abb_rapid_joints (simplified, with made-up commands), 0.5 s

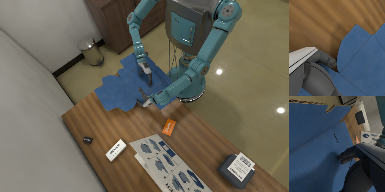R joints 50 29 -70 95 49 -42 -35, 489 -23 13, 42 2 -91, 5 100 5, 96, tips 13 -13 121, 20 106 123, 4 106 125. L joints 49 7 -13 51 56 -70 71, 629 79 67, 0 -98 -21, -49 -19 85, 96, tips 15 12 123, 21 -99 126, 4 -106 126. Torso joints 302. Base. Camera 821 547 960, -21 -43 -88, -74 66 -14
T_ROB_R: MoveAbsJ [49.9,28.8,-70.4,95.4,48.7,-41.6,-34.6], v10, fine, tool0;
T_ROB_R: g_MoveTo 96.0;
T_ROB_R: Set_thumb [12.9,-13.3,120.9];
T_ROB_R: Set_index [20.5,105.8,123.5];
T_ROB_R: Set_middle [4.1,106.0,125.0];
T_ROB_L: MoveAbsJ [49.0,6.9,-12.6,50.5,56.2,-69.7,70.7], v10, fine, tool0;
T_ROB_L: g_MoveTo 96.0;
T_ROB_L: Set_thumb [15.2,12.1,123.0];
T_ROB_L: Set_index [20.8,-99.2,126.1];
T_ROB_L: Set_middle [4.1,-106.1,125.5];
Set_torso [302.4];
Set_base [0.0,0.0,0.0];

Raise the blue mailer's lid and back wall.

T_ROB_R: MoveAbsJ [49.5,28.8,-70.6,94.5,49.1,-40.8,-35.2], v20, fine, tool0;
T_ROB_R: g_MoveTo 88.5;
T_ROB_R: Set_thumb [18.0,-7.4,122.7];
T_ROB_R: Set_index [22.7,90.2,127.8];
T_ROB_R: Set_middle [4.0,105.8,125.8];
T_ROB_L: MoveAbsJ [49.0,6.8,-12.7,50.6,56.2,-69.6,70.6], v10, fine, tool0;
T_ROB_L: Set_thumb [15.4,12.0,123.2];
T_ROB_L: Set_index [21.6,-94.2,127.3];
T_ROB_L: Set_middle [4.1,-106.2,125.6];
Set_base [-0.1,0.0,0.0];
